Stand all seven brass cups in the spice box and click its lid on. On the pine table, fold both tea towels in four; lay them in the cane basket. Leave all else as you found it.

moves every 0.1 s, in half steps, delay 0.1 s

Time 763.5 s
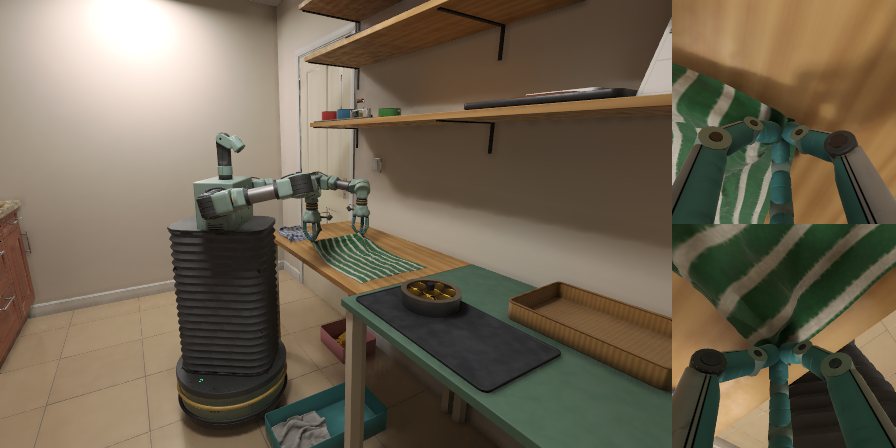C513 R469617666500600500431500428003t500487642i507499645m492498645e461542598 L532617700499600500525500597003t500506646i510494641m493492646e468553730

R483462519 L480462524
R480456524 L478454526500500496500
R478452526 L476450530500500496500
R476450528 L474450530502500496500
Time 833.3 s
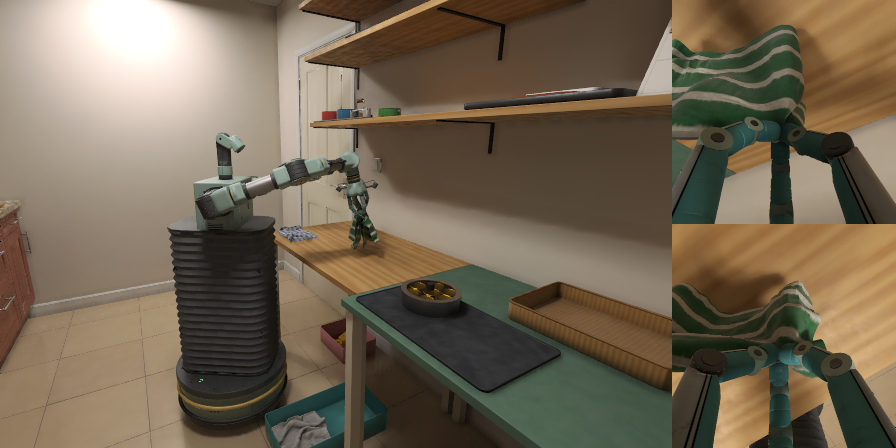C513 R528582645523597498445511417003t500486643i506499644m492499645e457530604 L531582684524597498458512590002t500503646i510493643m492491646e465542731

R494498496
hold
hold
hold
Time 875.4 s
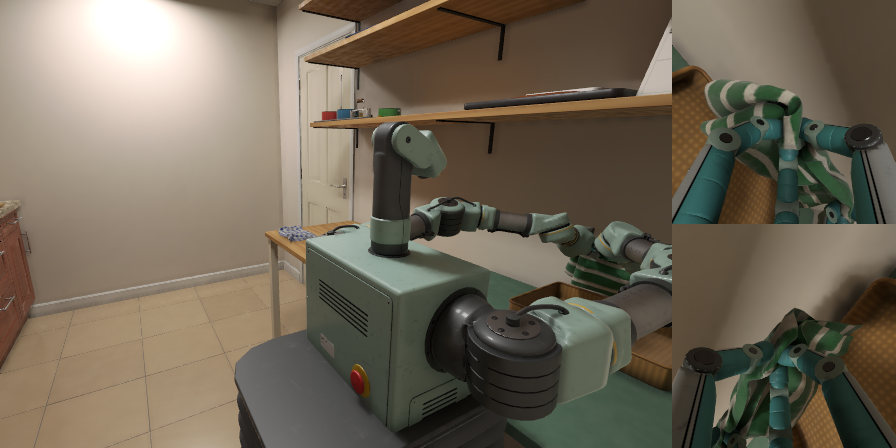C513 R706579469579541545465591480007t500482644i503498645m489501645e632552376 L688578501579541545536409520006t500517644i509498645m493501645e571549486

hold
R497496498
L496496500
hold
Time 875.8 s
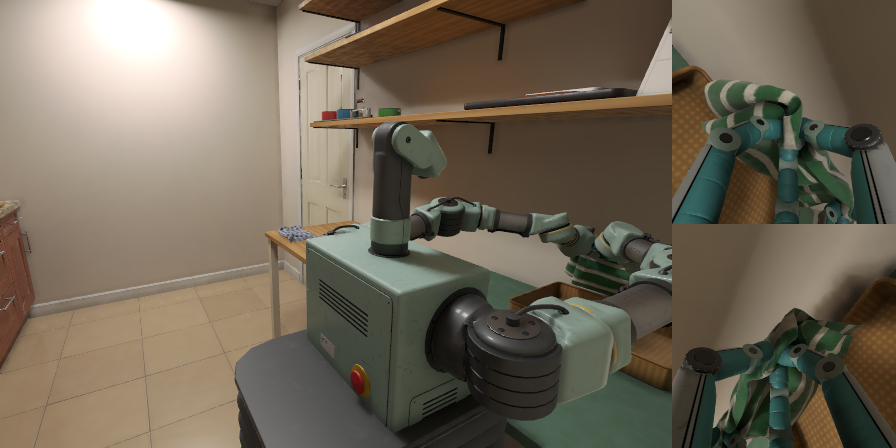C513 R706579469579541545465591480007t500482644i503498645m489501645e632552376 L688578501579541545536409520006t500517644i509498645m493501645e571549486

hold
hold
R502502501 L499502502
R507508504 L504508505501500498500
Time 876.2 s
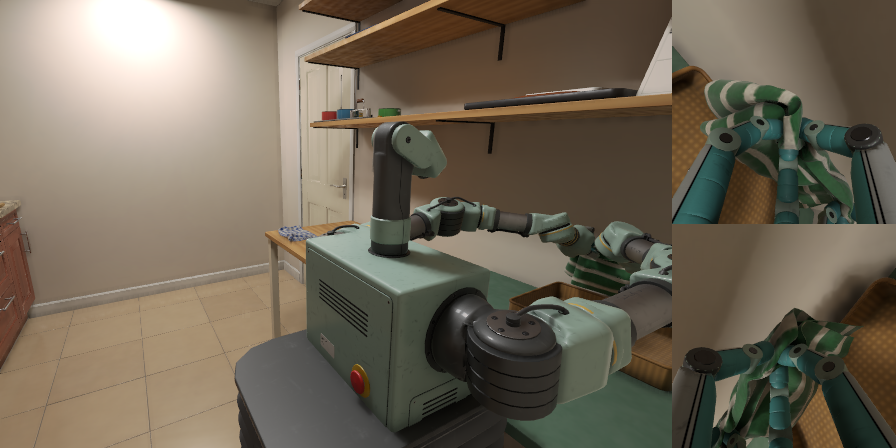C513 R706579469579541545465591480007t500482644i503498645m489501645e632552376 L688578501579541546535409520006t500517644i509498645m493501645e571549486

R512516507501500498500 L509518508
R514522508502500497500 L515524511502500497500
R514530508 L515532511
R513536505502500497500 L514536508500500496500e517534473
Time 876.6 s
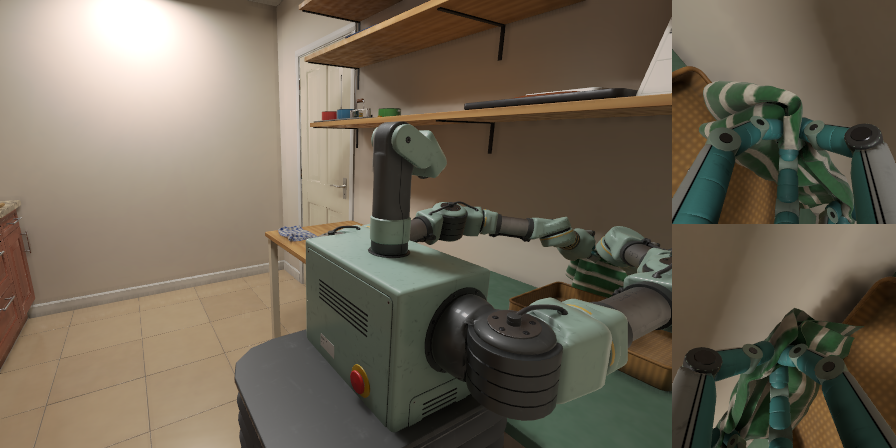C513 R709583470580540546466592480007t500482644i503498645m489501645e631556379 L690583503580539546534408519006t500517644i509498645m493501645e573554484

R508542502501500498500 L507542504e515528477
R500542500499500502500 L499542502499500502500e513528482
R491544495496500507500 L490544494496500507500e509524489
R484544491493500512500 L482544492493500512500
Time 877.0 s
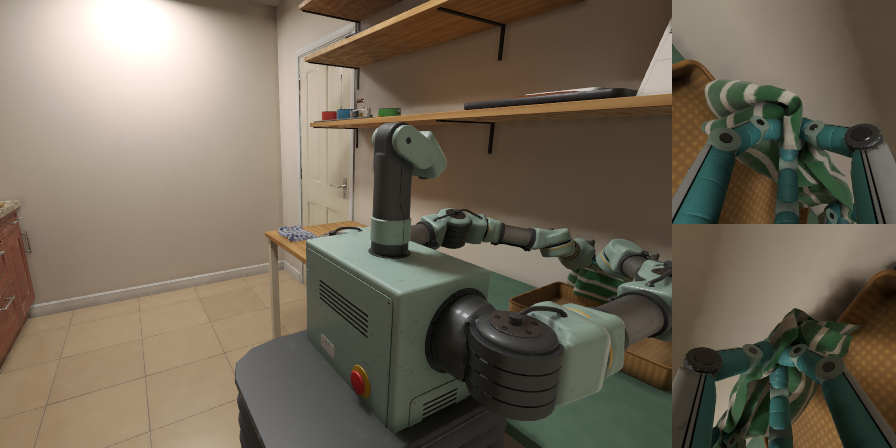C513 R710591471579541546465591480007t500482644i503498645m489501645e631561381 L692591503580540545535409520006t500517644i509498645m493501645e574557482

R479542488491500516500 L476542489491500516500
R476540486490500517500 L475538488490500517500
R472534484490500517500 L470534483489500519500
R467532481489500519500 L467532481489500519500
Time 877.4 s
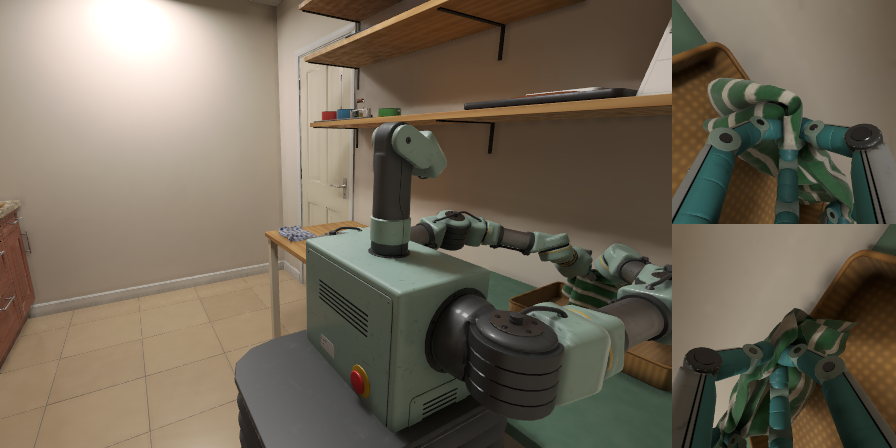C513 R707599469575551543456586475007t500482644i503498645m489501645e631562380 L688599501575551543544414525006t500517644i509498645m493501645e574558483

R463528479486500520500 L463528479488500521500
R462526478486500520500 L461528480488500521500
R462528478488500521500 L461526480488500521500
R464528478488500521500 L463528479488500521500
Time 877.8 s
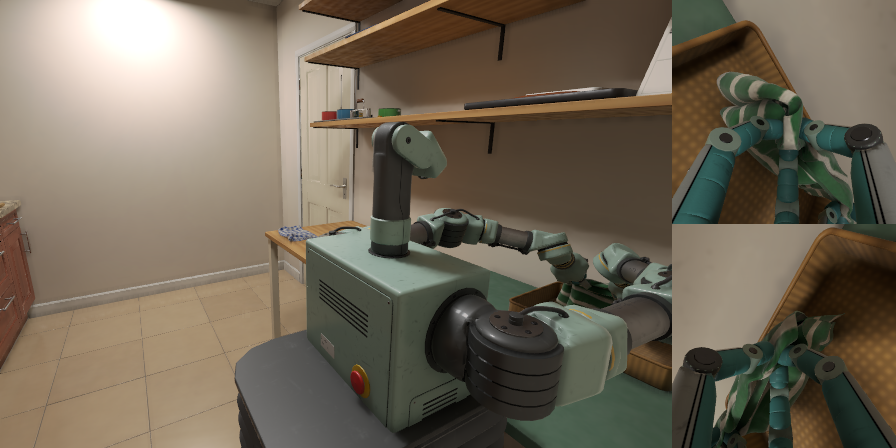C513 R701604466568562539446578469006t500482644i503498645m489501645e632560378 L682604498568562539554422531006t500517644i509498645m493501645e572556485

R463528479488500521500 L463528479488500521500
R463526479488500521500 L463528479488500521500
R463528479489500519500i472488476 L462528481489500519500
R463528479489500519500 L462528481489500519500
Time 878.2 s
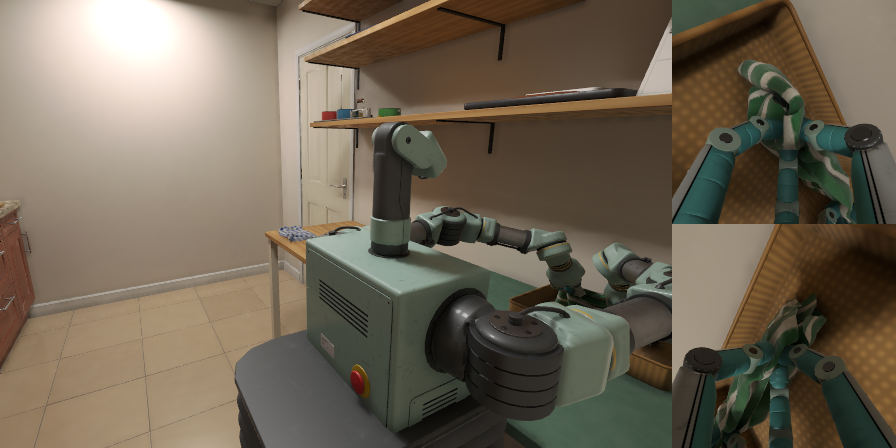C513 R695610462560573534437569464006t500482644i503498645m489501645e633559376 L676610494560573534563431536006t500517644i509498645m493501645e572556486

R463528479489500519500 L462528481489500519500
R465528480488500521500t500515492 L463530479488500521500
R468528480486500520500 L465530480488500521500
R467530481487500518500 L467530481489500519500
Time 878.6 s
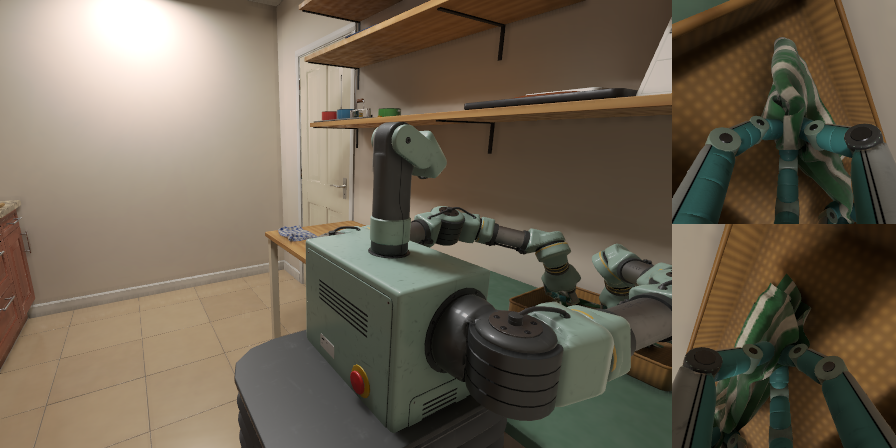C513 R689616459550581529429558460006t500482643i503498645m489501645e633559376 L670616491551581529571442540006t500517643i509498645m493501645e571556487

R469530482490500517500 L469528482490500517500
R472526484491500516500 L472526484491500516500
R477522485492500514500 L476522486492500514500i473513480
R479516488493500512500 L479518488493500512500
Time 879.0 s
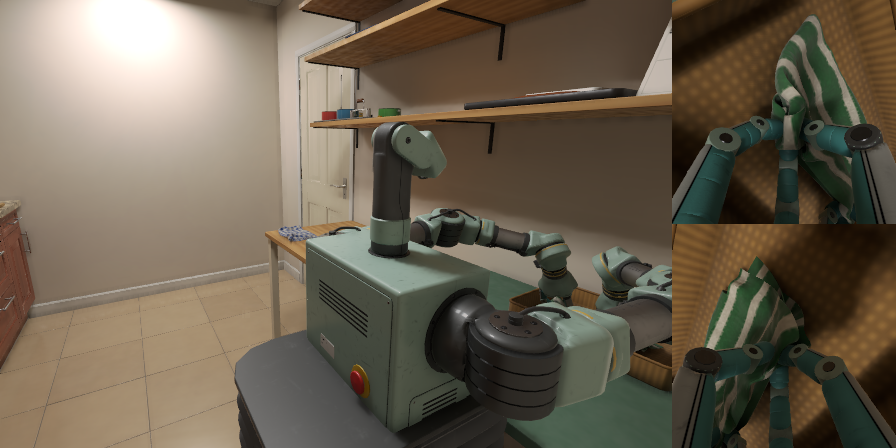C513 R684621456542587524424549457006t500482643i503498645m489501645e633560376 L666621488542587524576451543006t500517643i509498645m493501645e572557487

R484514491495500509500 L484512491495500509500
R488508493496500507500 L487508495496500507500
R491504495
hold
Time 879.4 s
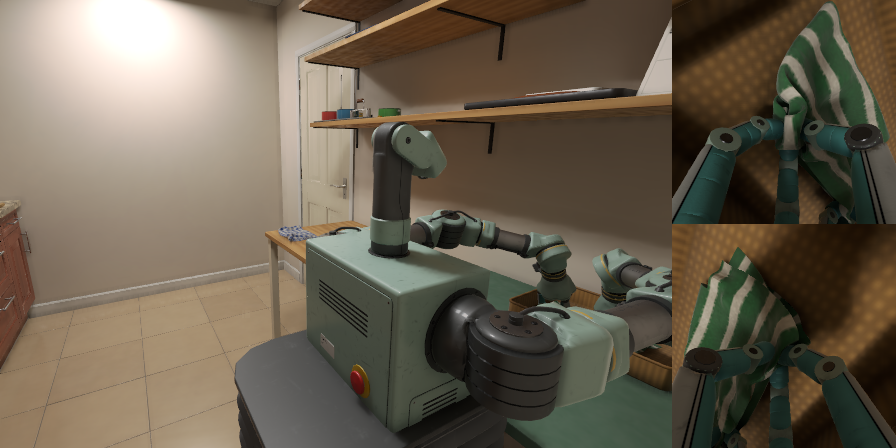C513 R682624455538590522422544456006t500482643i503498645m489501645e632561377 L664624487538590522578456544006t500517644i509498645m493502645e572558486

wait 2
Rt500515493i472488477m530488479
Rt500508496i483494486m520494487 Lt500491496i483507489m517504488
Rt500495501i507508498m500506498 Lt500505501i503495499m496492499
Rt500486503i521516501m485514501 Lt500514503i518487502m480483502
Rt500485503i525519501m481515501 Lt500516503i522486502m477481502
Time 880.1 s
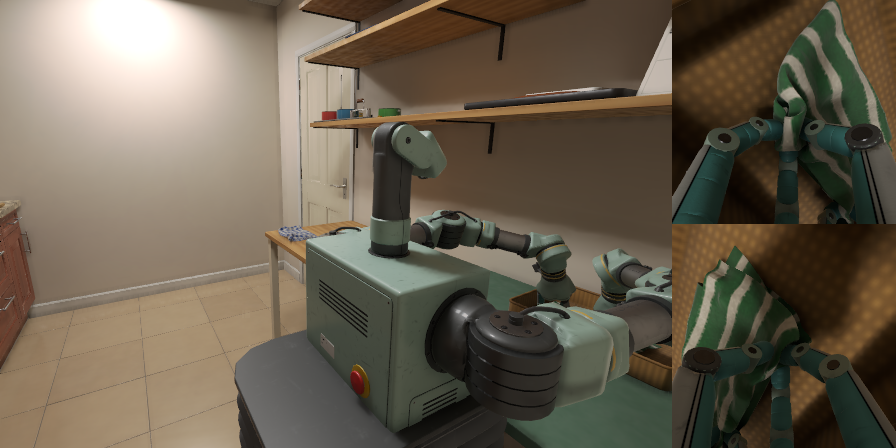C513 R682624455538590522422544456015t500477644i509503644m488506644e632561377 L663624487538590521578456544015t500522645i512493644m489496644e572558486

Ri523516502m481512502 Lt500513502i520488502m479485502
Rt500496501i512507501m491505501 Lt500505501i509495501m491494501
Ri504502500m498501500 Lt500501500i502499500m498499500
Ri500499500
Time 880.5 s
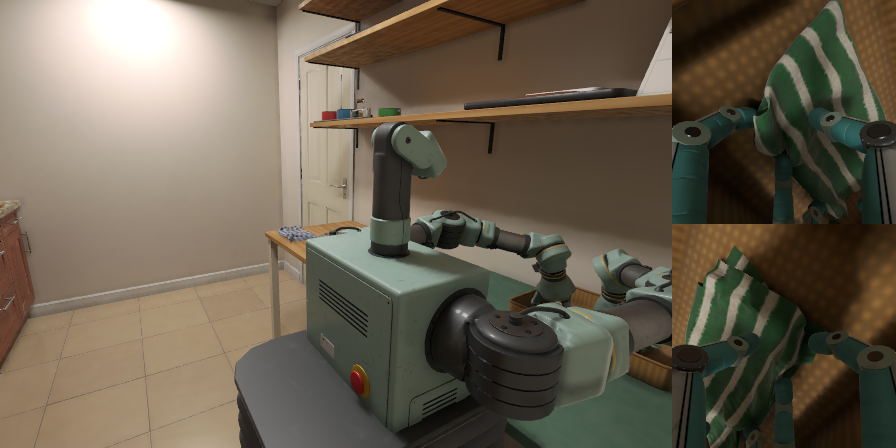C513 R682624455538590522422544456051t500467647i529517646m471517646e632561377 L663624487538590522578456544050t500533647i529483647m472483646e572558486

Lm501501500
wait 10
R497488498 L497488498
R497478496 L494478499
R497462494 L494462499
R495450493 L491450500
R493436492 L488436498501498498500
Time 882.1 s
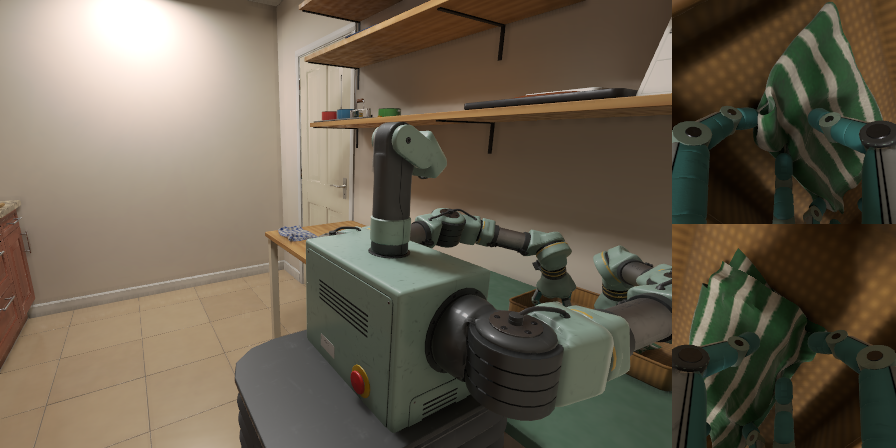C513 R682620454538590522422544456051t500467647i529517646m471517646e633558376 L663620487538590522578456544050t500533647i529483647m472483646e571555487

R489426491 L484426496
R484418491 L480420495500500500500
R477418492497500501500 L475418495499500502500
R472418493496500503500 L471418495498500503500
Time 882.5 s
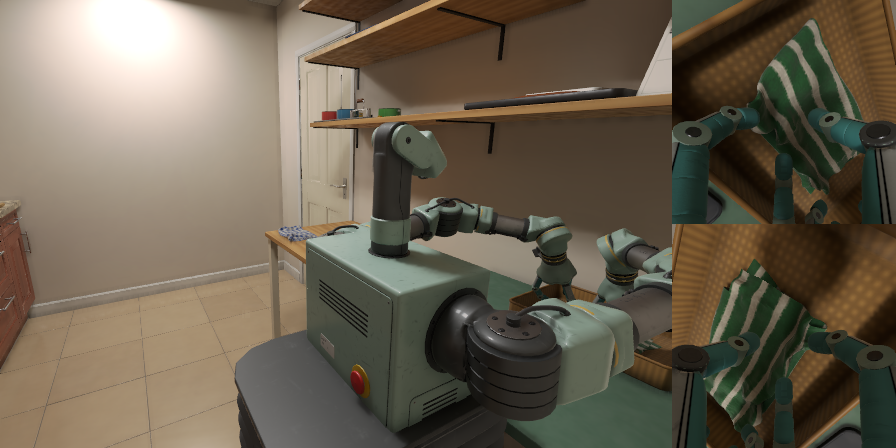C513 R680608453538590522422544456051t500467647i529516646m471517646e633550373 L661608487538590522578456545050t500533647i529483647m472483646e569546489

R466420495 L467420493498500503500
R462422495498500503500 L463424493498500503500
R458426493 L458428493498500503500
R457432492498500503500 L454432492497500505500
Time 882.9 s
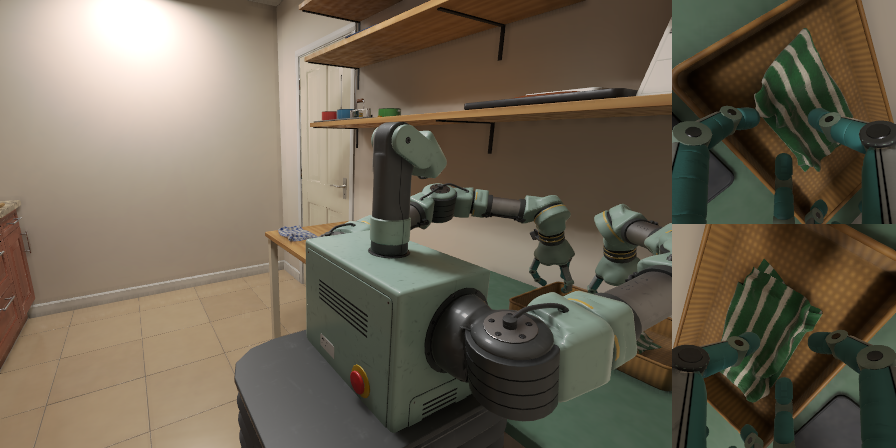C513 R675594452536591520421542455051t500467647i529516646m471517646e631540372 L655595486537591521579458545050t500533647i529483647m472483646e564537491

R452436491497500505500 L452436491497500505500
R447440493496500507500 L447440493497500505500
R442444493496500507500 L442444493497500505500
R439450493497500505500 L439450493497500505500
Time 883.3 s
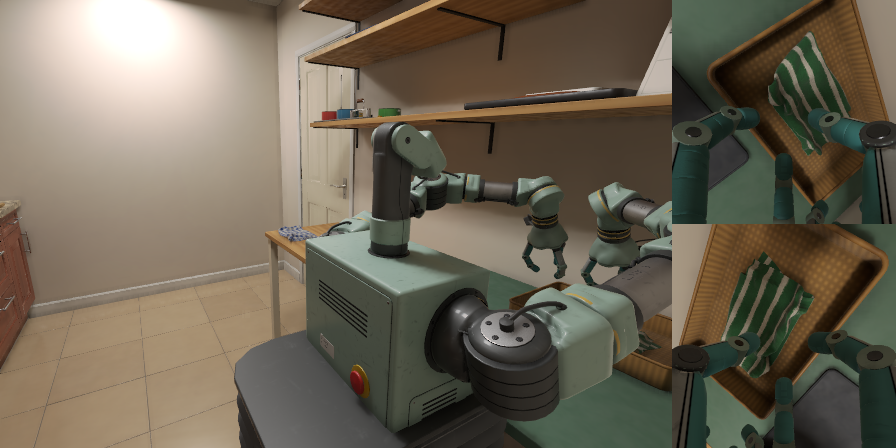C513 R667584451534592519420539454051t500467647i529516646m471517646e629533371 L647584484534592520580461546050t500533647i529483647m472483646e558529494

R442458493497500505500 L442456493497500505500
R448464494 L449466492497500505500
R457472494498500503500 L456472493
R466480495498500503500 L466480495498500503500
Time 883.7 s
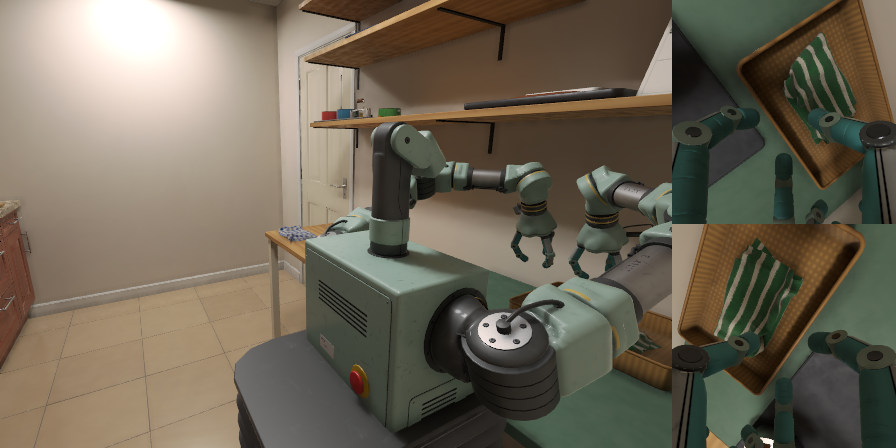C513 R657577450532593518419536454051t500467647i529516646m471517646e627527370 L638577483532593518581464546050t500533647i529483647m472483646e552524497

R473486494 L472486496
R483490497 L483490497
hold
hold
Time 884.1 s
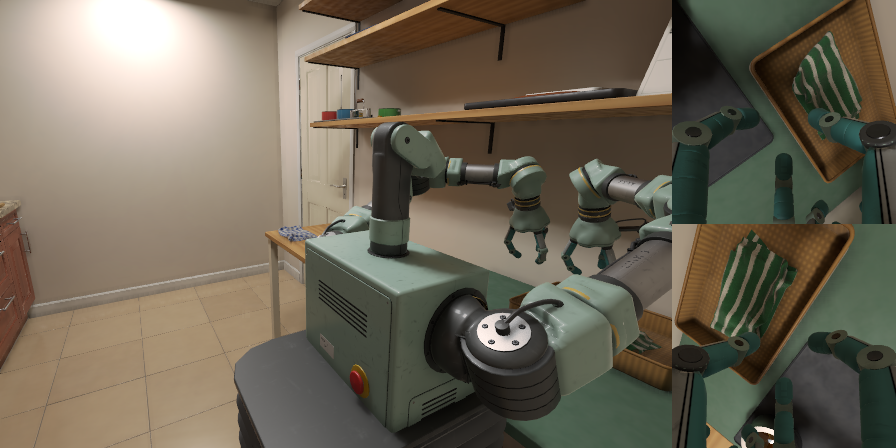C513 R653575449530594517419535453051t500467647i529516646m471517646e626526370 L634575483530594517581465547050t500533647i529483647m472483646e550522499

hold
hold
hold
L499498497
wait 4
B494506500
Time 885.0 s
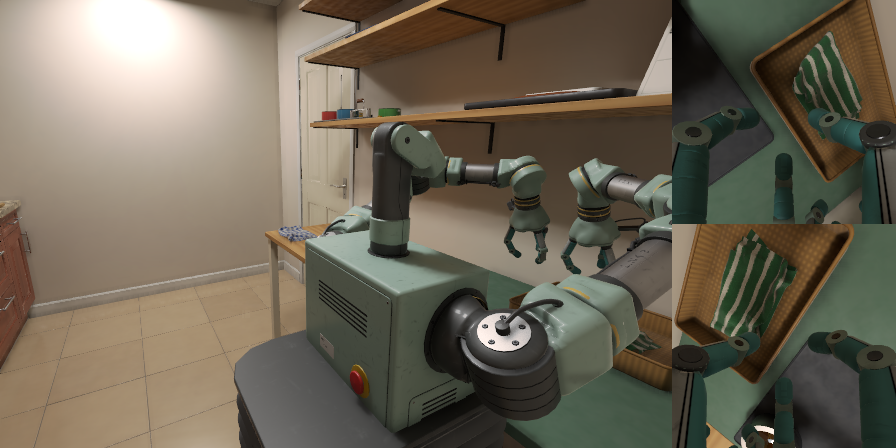C513 R653575450530594517419534453051t500467647i529516646m471517646e626526370 L634575483530594517581465547050t500533647i529483647m472483646e550522498

B484517501
B474529501
B467537502
B463542503
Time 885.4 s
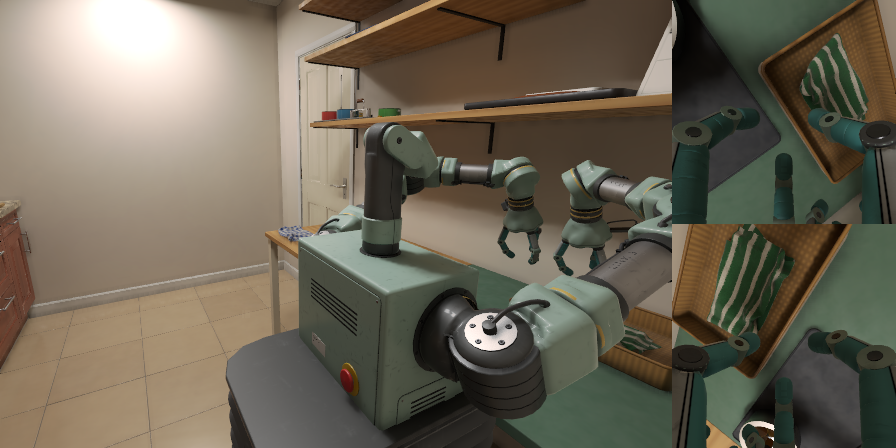C513 R643575453530594517418534453051t500467647i529516646m471517646e613525375 L624575486530594518581465547050t500533647i529483647m471483646e535522504

B462542503
B466537502
R508504493 B474529501
B484518501
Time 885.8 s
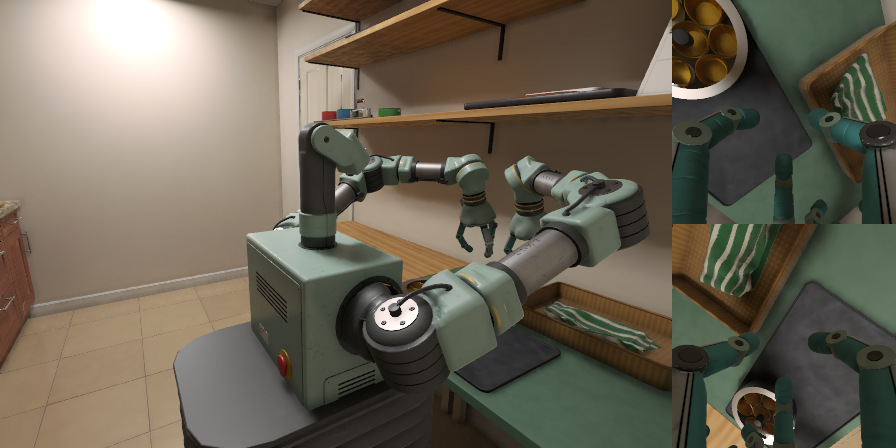C513 R619574462531594517419535452051t500467647i529516646m471517646e593526382 L599574496531594517581465548050t500533647i529483647m471483646e515522510

B494507500
B498505500
B496511500
B491520500
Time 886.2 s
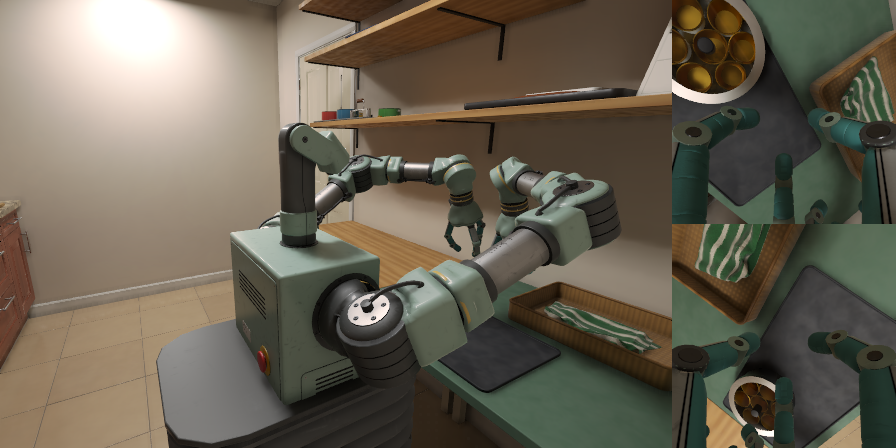C513 R616576463529594517419534453051t500467647i529516646m471517646e589526384 L597576496530594518581465547050t500533647i529483647m471483646e511523512

B487528500
B483536500
B480543500
B478548500
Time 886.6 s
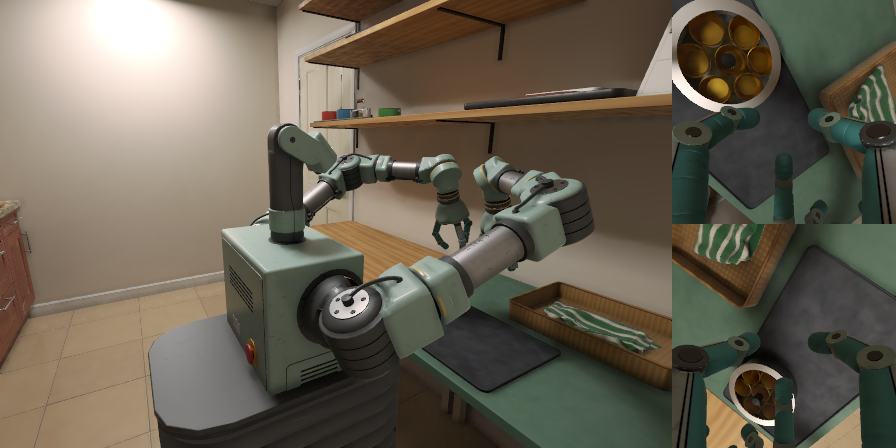C513 R603574472530594517419535452051t500467647i529516646m471517646e575525394 L583574505530594518581465548050t500533647i529483647m471483646e497522522

B476552500
B474556500
B473560500
B471563501
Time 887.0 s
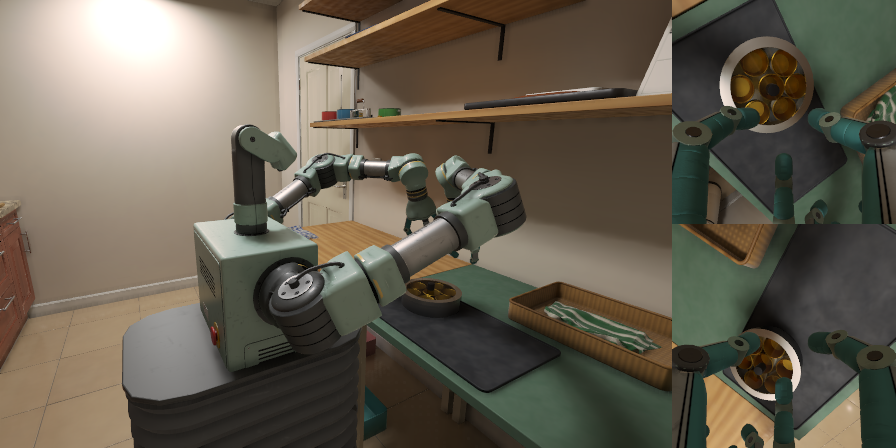C513 R583575486530594517419534453051t500467647i529516646m471517646e554526409 L564575520530594518581465547050t500533647i529483647m471483646e476522537

B470564501
B470565500
B471564500
B472563500
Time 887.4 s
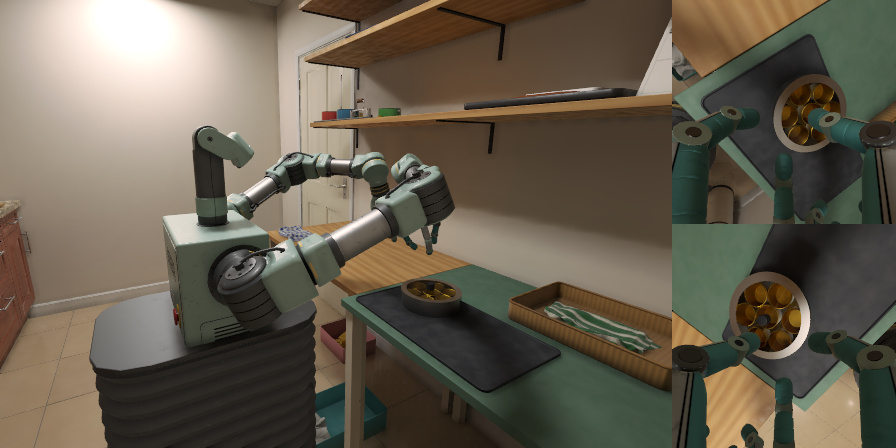C513 R557575505530594517419535452051t500467647i529516646m471517646e529526427 L538575538530594518581465548050t500533647i529483647m471483646e451522555

B473560501
B474557500
B476553500
B478548500
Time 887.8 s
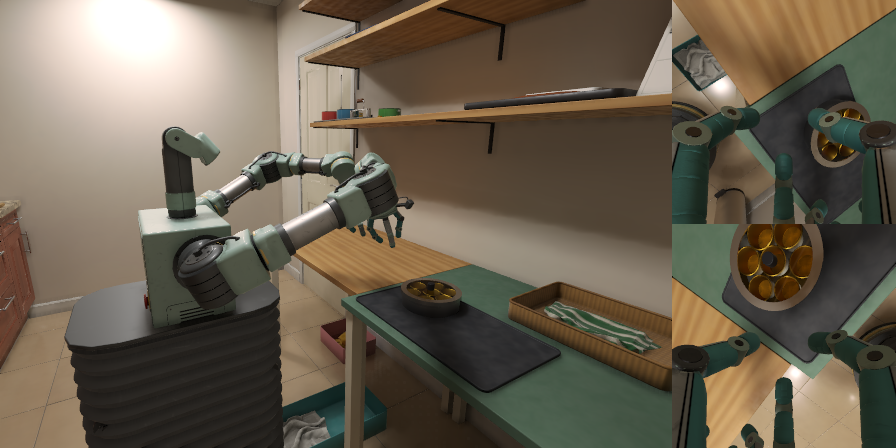C513 R535575521530594517419534452051t500467647i529516646m471517646e507526443 L515575555530594518581465548050t500533647i529483647m471483646e429522571

B481541501
B484535500
B487528500
B490521500
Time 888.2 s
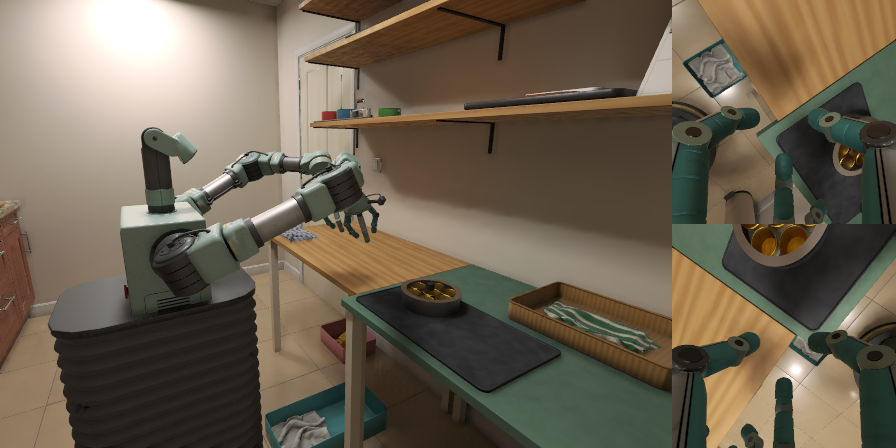C513 R519575532530594517419535452051t500467647i529516646m471517646e493526453 L500575566530594518581465548050t500533647i529483647m471483646e415522580

B494513500
hold
B500504500
B500510500
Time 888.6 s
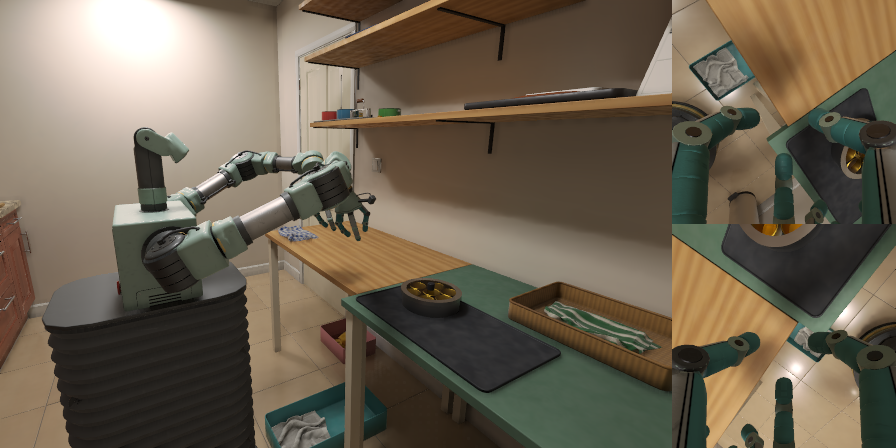C513 R515575535530594517419535452051t500467647i529516646m471517646e490526455 L495575569530594518581465548050t500533647i529483647m471483646e412522583

B500520500
B500528500
B500536500
B500543500
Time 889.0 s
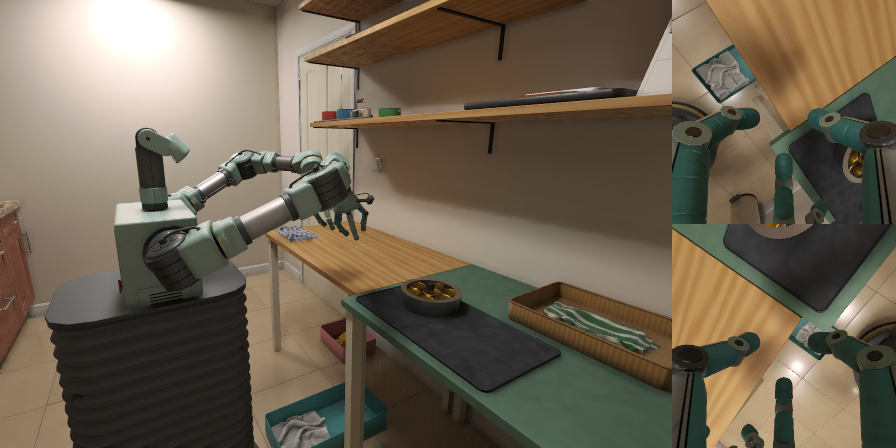C513 R511575543530594517419535452051t500467647i529516646m471517646e484526465 L491575576530594518581465548050t500533647i529483647m471483646e406522593

B500549500
B500554500
B500559500
B500563499
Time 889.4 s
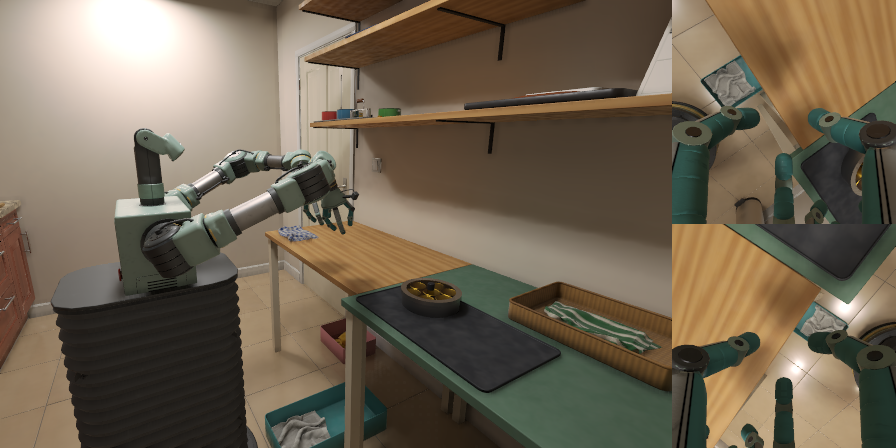C513 R500575561530594517419534452051t500467647i529516646m471517646e473526485 L480575595530594518581465548050t500533647i529483647m471483646e395522612

B500567499
B500569500
B500570500
B500569500
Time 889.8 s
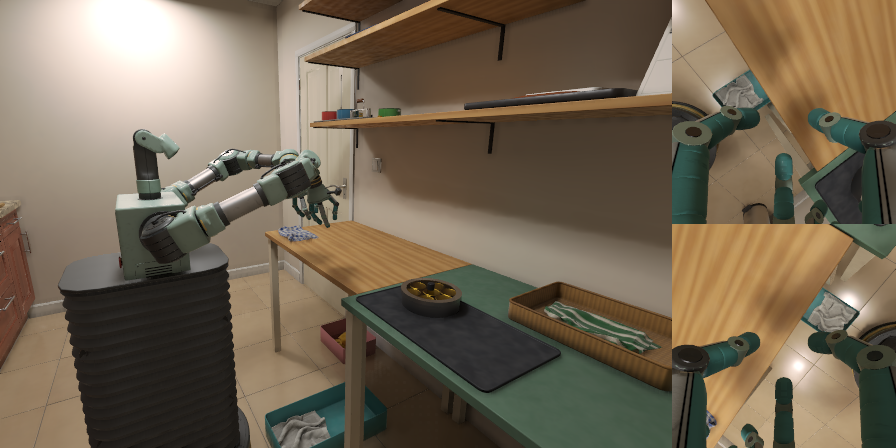C513 R485575587530594517419534452051t500467647i529516646m471517646e458526510 L466575620530594518581465548050t500533647i529483647m471483646e380522638

B500568500
B500567500
B500564500
B500560500
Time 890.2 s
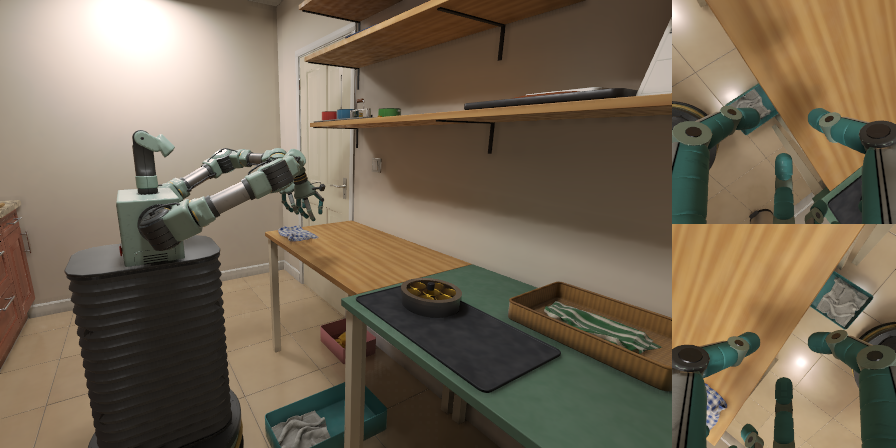C513 R471575612530594517419534453051t500467647i529516646m471517646e444526535 L451575645530594518581465548050t500533647i529483647m471483646e366522663

B500555500
B500550500
B500544500
B500537500
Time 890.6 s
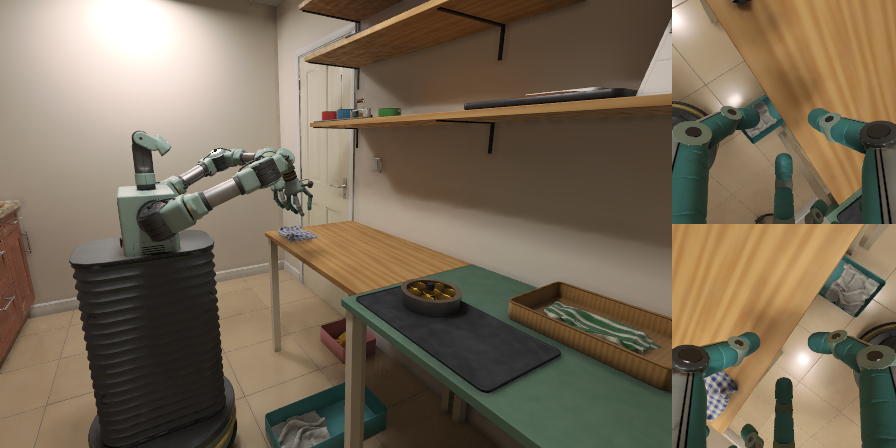C513 R459575633530594517419534452051t500467647i529516646m471517646e433526554 L440575666530594518581465548050t500533647i529483647m471483646e355522682

B500529499
B500522500
B500514500
hold
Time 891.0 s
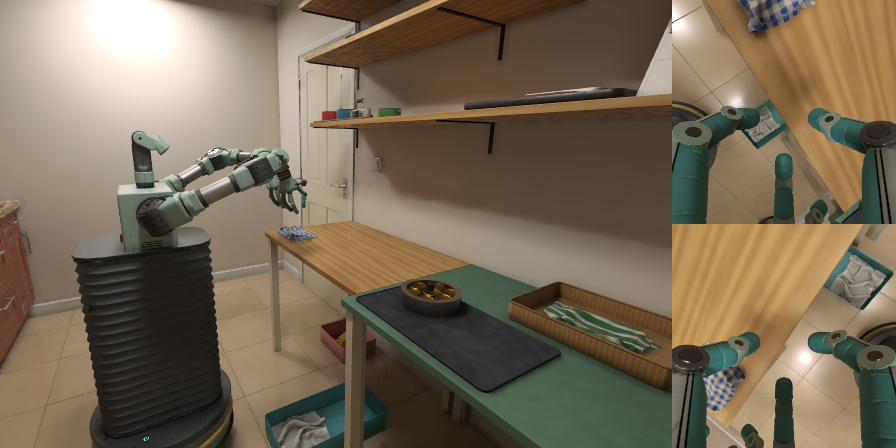C513 R453575643530594517419534452051t500467647i529516646m471517646e428526562 L434575676530594518581465548050t500533647i529483647m471483646e350522690

B504504500
B512508500
B520515499
B528522500
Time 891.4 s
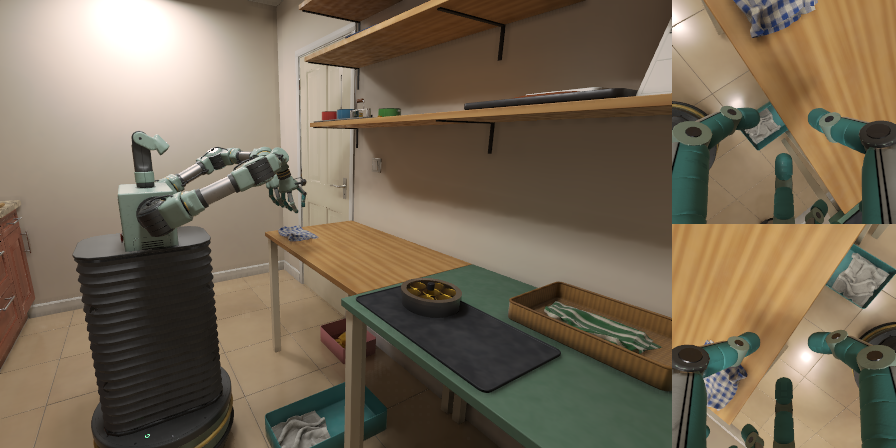C513 R455574645530594518419535453051t500467647i529516646m471517646e430526568 L435574678530593518581465547050t500533647i529483647m471483646e352522696

B535528500
B540533500
B544536500
B548538500
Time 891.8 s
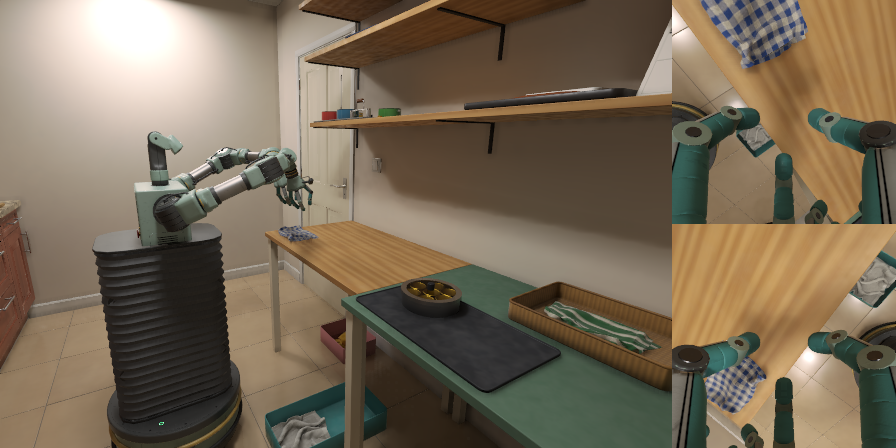C513 R462575665530594517419534453051t500467647i529516646m471517646e437526588 L443575698530594518581465548050t500533647i529483647m471483646e360523716

B550539499
B551540499
B550539500
B547537500
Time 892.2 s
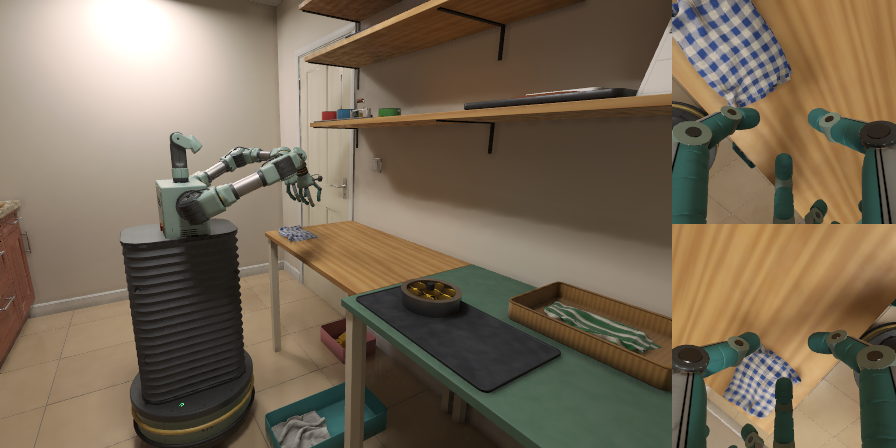C513 R473575690530594517419534453051t500467647i529516646m471517646e448526613 L453575723530594518581465547050t500533647i529483647m471483646e370522741

B543534500
B538531500
B532526500
B525520500
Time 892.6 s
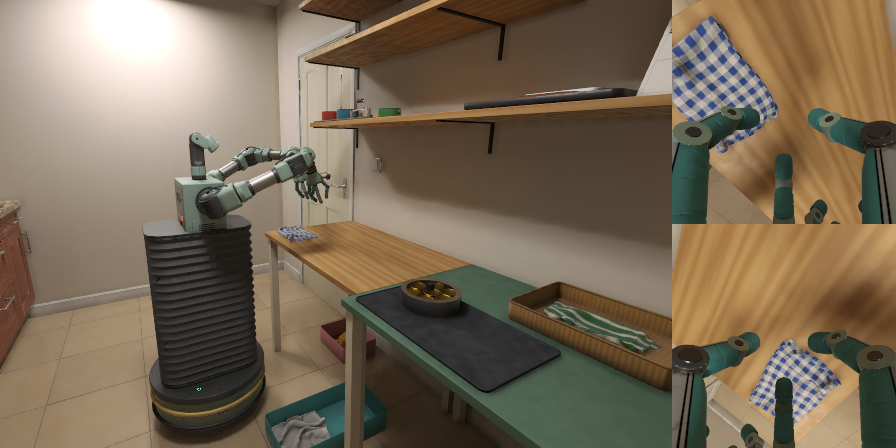C513 R481575712530594517419534453051t500467647i529516646m471517646e456525633 L461575745530594517581465547050t500533647i529483647m471483646e378522761

B518514500
B510508500
hold
hold
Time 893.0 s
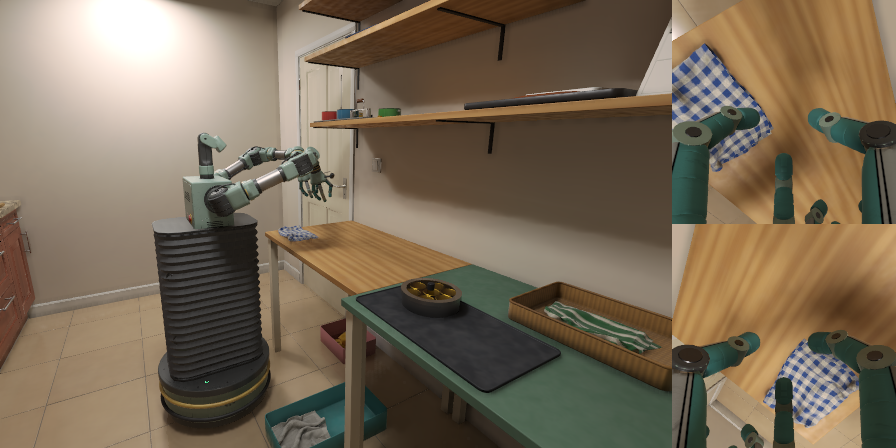C513 R484575720530594517419534453051t500467647i529516646m471517646e458525638 L465575753530594517581465547050t500533647i529483647m471483646e380522767

hold
hold
hold
hold
